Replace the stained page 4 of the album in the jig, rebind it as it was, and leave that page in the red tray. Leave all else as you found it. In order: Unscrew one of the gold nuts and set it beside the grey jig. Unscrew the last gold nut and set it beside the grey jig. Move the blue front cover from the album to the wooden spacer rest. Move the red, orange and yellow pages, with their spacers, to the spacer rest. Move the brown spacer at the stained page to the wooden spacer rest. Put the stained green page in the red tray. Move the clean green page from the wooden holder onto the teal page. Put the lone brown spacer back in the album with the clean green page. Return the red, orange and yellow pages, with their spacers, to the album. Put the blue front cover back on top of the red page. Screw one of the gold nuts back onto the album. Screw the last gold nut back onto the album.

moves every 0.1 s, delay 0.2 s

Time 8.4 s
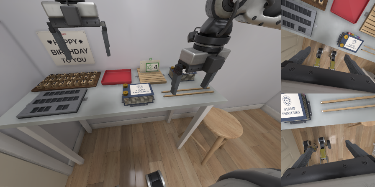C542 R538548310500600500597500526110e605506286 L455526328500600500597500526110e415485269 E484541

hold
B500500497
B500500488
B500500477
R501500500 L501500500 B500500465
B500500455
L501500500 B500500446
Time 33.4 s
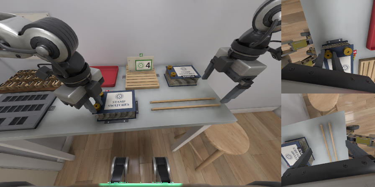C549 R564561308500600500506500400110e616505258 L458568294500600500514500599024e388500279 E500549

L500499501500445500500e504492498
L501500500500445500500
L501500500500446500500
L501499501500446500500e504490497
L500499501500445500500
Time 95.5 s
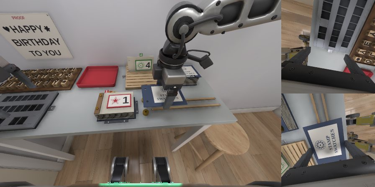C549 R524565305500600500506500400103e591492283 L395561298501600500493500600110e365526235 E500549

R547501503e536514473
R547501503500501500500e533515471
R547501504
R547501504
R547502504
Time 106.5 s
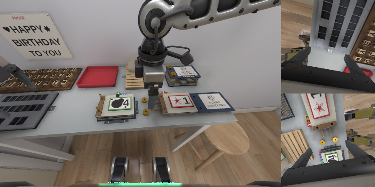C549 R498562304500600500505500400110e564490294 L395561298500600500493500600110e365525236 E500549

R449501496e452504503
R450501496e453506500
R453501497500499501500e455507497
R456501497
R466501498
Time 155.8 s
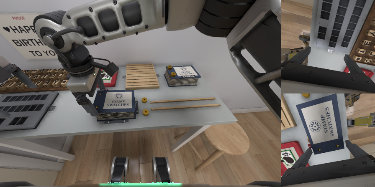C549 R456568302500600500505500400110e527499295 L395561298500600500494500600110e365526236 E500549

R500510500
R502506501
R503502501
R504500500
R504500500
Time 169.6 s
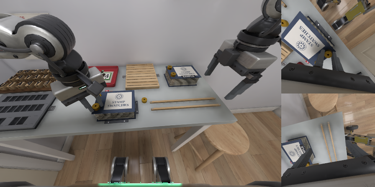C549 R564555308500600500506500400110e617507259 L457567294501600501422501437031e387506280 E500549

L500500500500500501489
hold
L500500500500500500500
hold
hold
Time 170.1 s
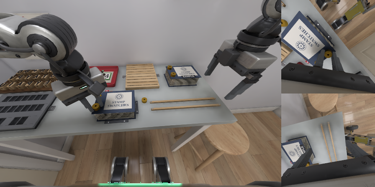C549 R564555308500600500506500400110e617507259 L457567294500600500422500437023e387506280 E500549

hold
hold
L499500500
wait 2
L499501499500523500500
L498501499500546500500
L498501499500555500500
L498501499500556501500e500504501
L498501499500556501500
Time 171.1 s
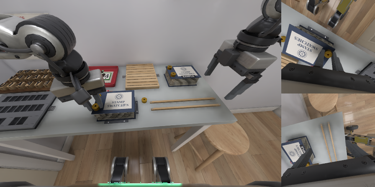C549 R564555308500600500506500400110e617507259 L457567294501600500401501486023e386508280 E500549

L498501499499556501500
L498501499500556501500
L498501499500556501500e502503502
L498501500500556501500
L498501500500556501500
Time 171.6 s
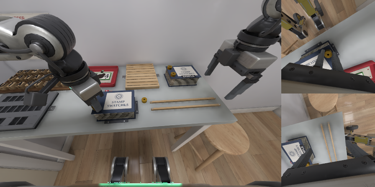C549 R564555308500600500506500400110e617507259 L457567294501600500447501585023e386511281 E500549

L498501500500556501500
L498501500500556501500e500503501
L498502500500556501500
L498502500500556501500
L498502500500556501500
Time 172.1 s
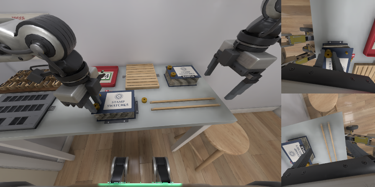C549 R564555308500600500506500400110e617507260 L457567294501600500546500589023e386513282 E500549

L498502500500555501500e500504501
L498502500500555501500
L498502500499556501500
L498502500499556501500e500504501
L498502500500556501500
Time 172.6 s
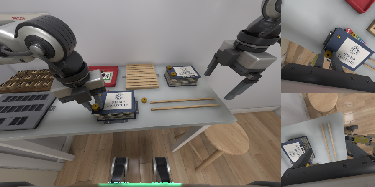C549 R564556308500600500506500400110e617507259 L457568294501600500600499505023e386516282 E500549

L498502500500556501500
L498502500500556501500
L498502500500556501500e501503501
L498502500500552501510
L498502500500533501509
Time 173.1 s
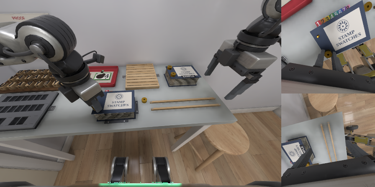C549 R564555308500600500506500400110e617507259 L457568294500600500556500417023e386518283 E500549

hold
hold
L499501500500501500500
L500500500
hold
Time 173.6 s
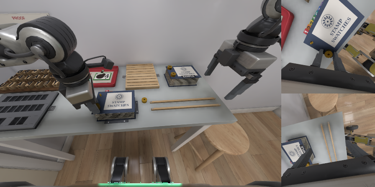C549 R564555308500600500506500400110e617507259 L457568294500600500538500407032e386519283 E500549

hold
L500500500500477500500
L500500500500454500500e502495500
L500500500500447500500
L500500500500446500500
L500500500499446500500e500494499
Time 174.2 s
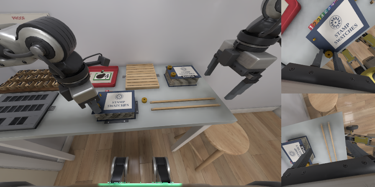C549 R564556308500600500506500400110e617507259 L457568294500600501580500440032e386518283 E500549

L501500500500446500500
L501500500500446500500
L500500500500446500500
L499500501500446500500e500493498
L500500500500446500500
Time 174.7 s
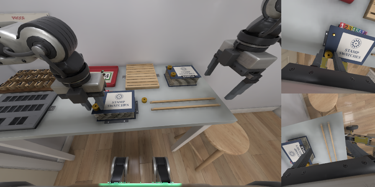C549 R564555308500600500506500400110e617507259 L457568294500600500593500537032e386516282 E500549

L500499500500445500500
L500500500500446500500
L500500500500446500500
L500500500500446500500e500493498
L500500500500446500500
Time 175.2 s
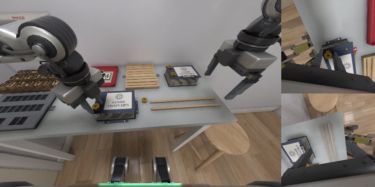C549 R564555308500600500506500400110e617507259 L457568294500600500517500599032e386514282 E500549

L501500500501446500500
L500500500500446500500
L500500500500446500500e502493499
L500500500500446500500
L501500500500446500500
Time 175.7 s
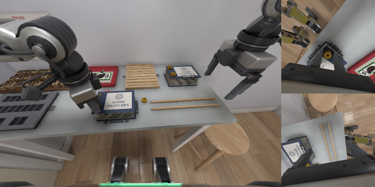C549 R564555308500600500506500400110e617507259 L457568294500600500432500573032e386510281 E500549

L500500500500446500500
L500500500500446500500e501493498
L500500500500446500500
L500500500500446500500
L500500500500445500500
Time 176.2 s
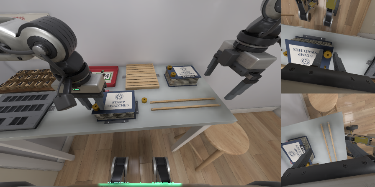C549 R564555308500600500506500400110e617507259 L457568294500600500402500481032e386507280 E500549

L500500500500445500500e501492498
L500500500500446500500
L500500500500450500480
L500500500500469500500
L500500500500493501500
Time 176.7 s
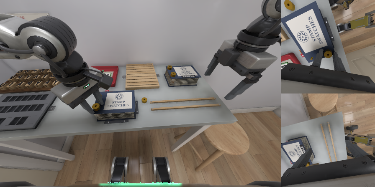C549 R564555308500600500506500400110e617507259 L457568294500600500465500406030e387504280 E500549

L500500500500521501500
L500500500500543500500e501502501
L500500500500553500500
L500500500500554500500
L500500500500554500500
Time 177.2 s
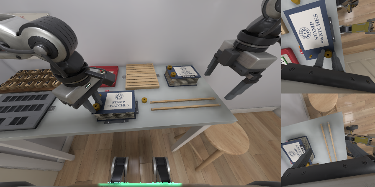C549 R564555308500600500506500400110e617507259 L457568294500600500443500418023e387505280 E500549

L500500500500555500500
L500500499500555501500e499503501
L499500499500554501500
L499500499500555500500
L499500500500555500500
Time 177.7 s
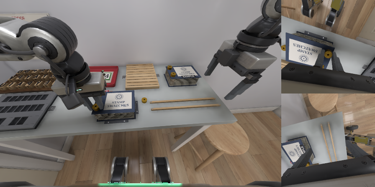C549 R564556308500600500506500400110e617507259 L457568294500600501400500506023e386509281 E500549

L499500500500554501500e500503501
L499500500500554501500
L499500500500555501500
L498500500500555501500e499504501
L498500500500555501500
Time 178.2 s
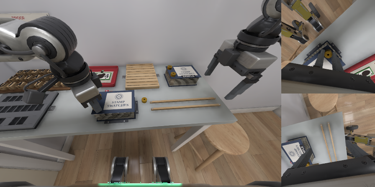C549 R564555308500600500506500400110e617507259 L458568294501600500454500589023e386512282 E500549

L498500500500554500500
L498500500500554500500e500503500
L498500501500555501500
L499500501500555501500
L499500501500554501500
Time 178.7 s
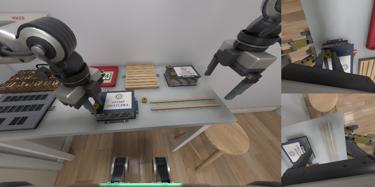C549 R564556308500600500506500400110e617507260 L458568294501600500561500579023e386514282 E500549

L499500501500554500500e500504501
L499500501500554500500
L499501501500555500500
L499501501500555500500e499501500
L499500501500554500500
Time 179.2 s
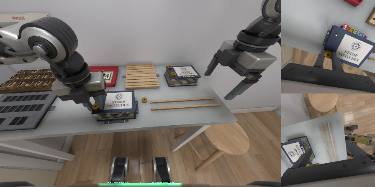C549 R564556308500600500506500400110e617507259 L457568294500600499600500499023e386517283 E500549

L499500501500554500500
L500500501500555500500
L500500501500551500510
L500500501500532500508
hold
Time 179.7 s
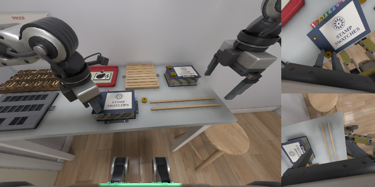C549 R564555308500600500506500400110e617507259 L457568294499600499551500414023e386519284 E500549

hold
L500500499500500500500
hold
L500500500
hold
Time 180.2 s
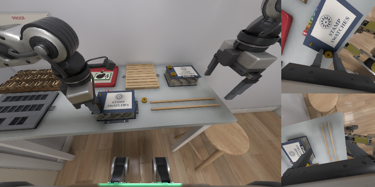C549 R564555308500600500506500400110e617507259 L457568294499600500534500406031e387520284 E500549

hold
L500500500500477500500e500495499
L500500500500454500500
L500500500500446500500
L500500500500446500500e498495498
L500500500500446500500
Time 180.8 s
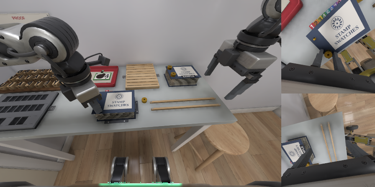C549 R564555308500600500506500400110e617507259 L457568294499600499578500437031e386518283 E500549

L500500500500446500500
L500500500500445500500
L500500500501445500500e499494498
L500500500501446500500
L500499500500446500500
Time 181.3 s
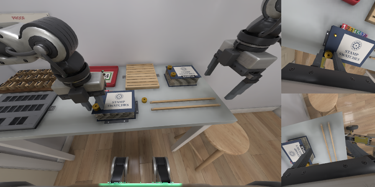C549 R564555308500600500506500400110e617507259 L457568294500600500590500544031e386516283 E500549

L501500500500446499500e500494498
L501500500500446500500
L500500500500445500500
L500500500500445500500
L499500500500446500500e500494498
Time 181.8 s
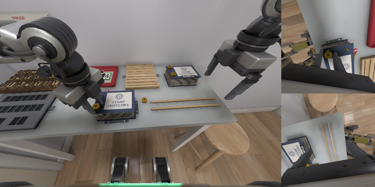C549 R564556308500600500506500400110e617507259 L457568294500600500520500598031e386513282 E500549

L500500500500446500500
L500499500500445500500
L500499500500446500500e501494499
L500500500500446500500
L500500500500445500500
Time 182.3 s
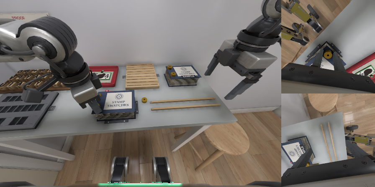C549 R564555308500600500506500400110e617507259 L457568294500600500426500568031e386510281 E500549

L500500500500445500500e502493499
L500500500500446500500
L500500500500446500500
L500500500500446500500
L500500500500446500500e501492498
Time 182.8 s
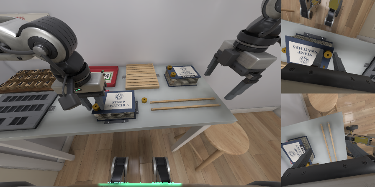C549 R564556308500600500506500400110e617507259 L457568294500600500404500472031e387508281 E500549

L500500500500445500500
L500500500500445500500
L500500500500449500481
L500500500500469500500
L500500500499493500500
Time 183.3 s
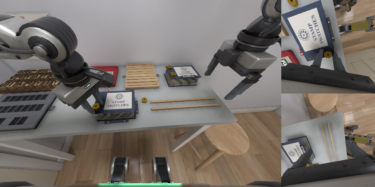C549 R564555308500600500506500400110e617507259 L457568294500600500478500402024e387505280 E500549

L500500500499521500500e499500500
L500500500500543500500
L500500500500553500500
L500500500500555500500
L500500500500555500500e499504501
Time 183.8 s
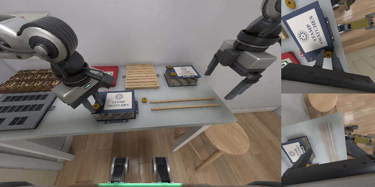C549 R564555308500600500506500400110e617507259 L457568294500600500427500432024e387506280 E500549

L499500499499554500500
L499500499499554500500
L499500499500555500500
L499500499500555500500e500502500
L499500500500554501500
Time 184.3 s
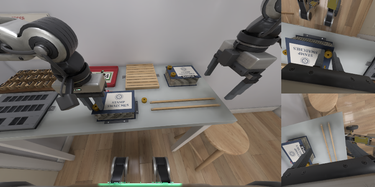C549 R564556308500600500506500400110e617507259 L457568294500600500404500528024e386510281 E500549

L499500500500554501500
L499500500500555501500
L499500500500555500500
L498500500500555500500e500505500
L498500500500554501500
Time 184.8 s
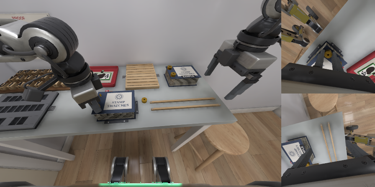C549 R564556308500600500506500400110e617507259 L458568294500600500474500597024e386512282 E500549

L499500500500554501500
L499500500500555501500e499502501
L499500500500555500500
L499500501500554500500
L499500501500554500500
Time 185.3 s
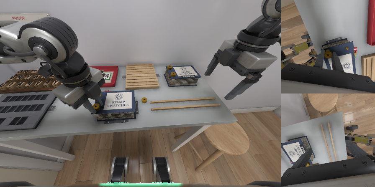C549 R564556308500600500506500400110e617507259 L458568294500600500569500572024e386514282 E500549

L499500501500555500500e499503500
L499500501500555500500
L499500501501554500500
L499500501501554500500
L499500501500555500500e500502500
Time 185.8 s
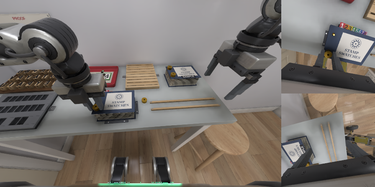C549 R564556308500600500506500400110e617507259 L457568294501600500598500478024e386517283 E500549

L500500501500555500500
L500500500500554500500
L500500500500551500510
L500500500500532500508
L500500500500511500500
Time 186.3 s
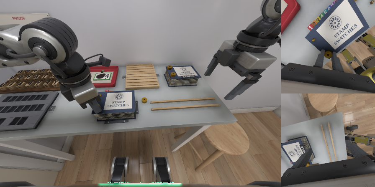C549 R564556308500600500506500400110e617507259 L457568294500600500537500407034e386520283 E500549

hold
hold
hold
L500500500500477500500e500495499
L500500500500454500500
L500500500500446500500
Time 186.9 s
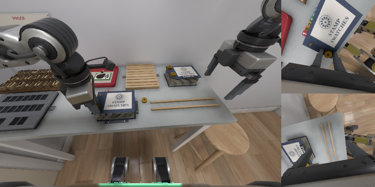C549 R564556308500600500506500400110e617507259 L457568294500600500555500416032e386519283 E500549

L500500500500446500500e499496499
L500500500500446500500
L500500500500446500500
L500500500500445500500e498494498
L500500500500445500500
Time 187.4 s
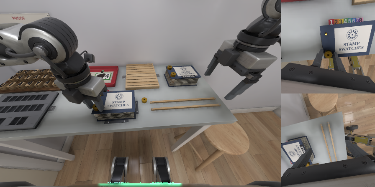C549 R564555308500600500506500400110e617507259 L457568294500600500600500503032e386517283 E500549

L500500500500446500500
L500500500500446500500
L500500500501445500500e499492498
L500500500501445500500
L500500500500446500500
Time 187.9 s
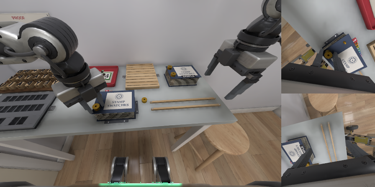C549 R564555308500600500506500400110e617507259 L457568294500600500558500582032e386514282 E500549

L500500500500446500500
L500500500500445500500
L500500500500445500500e499493498
L500500500500446500500
L500499500500446500500
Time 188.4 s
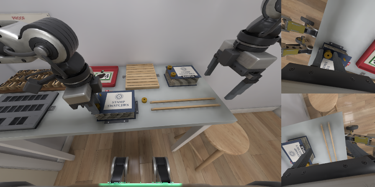C549 R564555308500600500506500400110e617507259 L457568294500600500459500591032e386512282 E500549

L500500500500445500500
L500500500500445500500e500493498
L500500500500446500500
L500500500500446500500
L500500500500445500500
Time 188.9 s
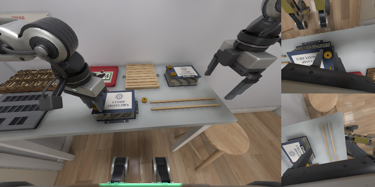C549 R564555308500600500506500400110e617507260 L457568294500600499400500503032e387509281 E500549

L500500500500445500500e502492498
L500500500500446500500
L500500500500446500500
L500500500500446500500
L500500500500449501500
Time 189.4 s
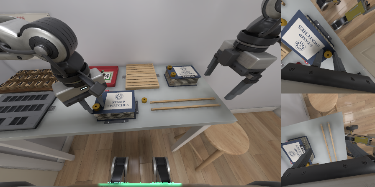C549 R564555308500600500506500400110e617507259 L457568294501600499438500422032e387506280 E500549

L500500500500468501500
L500500500500489500500
hold
L500500500500500500481
hold
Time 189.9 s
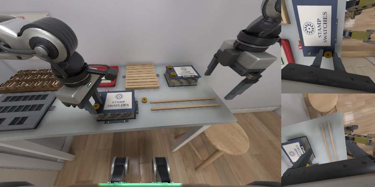C549 R564555308500600500506500400110e617507259 L457568294500600500482500402027e387505280 E500549

hold
hold
L500500500500504500500e500497499
L500500500500523500500e500499500
L500500500500543500500
L500500500500553500500
